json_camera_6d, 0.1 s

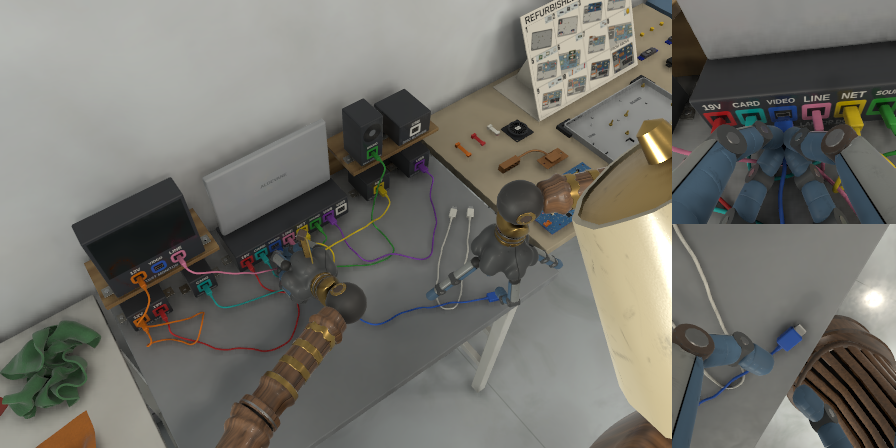R 348 131 1279, 5 60 80, 24 77 -60, 32, tips 0 -26 163, 146 0 158, 0 26 162, -146 0 158. L -118 80 1377, -49 -27 83, 44 -90 -3, 5, tips 0 12 179, 13 0 179, 0 -13 179, -13 1 179. Base. Camera 1184, -5 -60 -80
{"right": {"position": [0.348, 0.131, 1.279], "rotation": [0.969, -0.223, 0.107, 0.242, 0.766, -0.595], "gripper": 0.032, "thumb": [0.000, -0.026, 0.163], "index": [0.146, 0.000, 0.158], "middle": [0.000, 0.026, 0.162], "ring": [-0.146, 0.000, 0.158]}, "left": {"position": [-0.118, 0.080, 1.377], "rotation": [-0.755, -0.346, -0.557, 0.436, -0.900, -0.032], "gripper": 0.005, "thumb": [0.000, 0.012, 0.179], "index": [0.013, 0.000, 0.179], "middle": [0.000, -0.013, 0.179], "ring": [-0.013, 0.001, 0.179]}, "base": [0.000, 0.000, 0.000]}

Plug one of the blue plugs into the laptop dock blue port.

{"right": {"position": [0.348, 0.131, 1.279], "rotation": [0.969, -0.223, 0.107, 0.242, 0.766, -0.595], "gripper": 0.033, "thumb": [0.000, -0.026, 0.163], "index": [0.146, 0.000, 0.158], "middle": [0.000, 0.025, 0.162], "ring": [-0.146, 0.000, 0.158]}, "left": {"position": [-0.119, 0.079, 1.379], "rotation": [-0.755, -0.347, -0.556, 0.436, -0.899, -0.030], "gripper": 0.000, "thumb": [0.000, 0.012, 0.179], "index": [0.012, 0.000, 0.179], "middle": [-0.010, 0.001, 0.170], "ring": [0.002, -0.008, 0.170]}, "base": [0.000, 0.000, 0.000]}
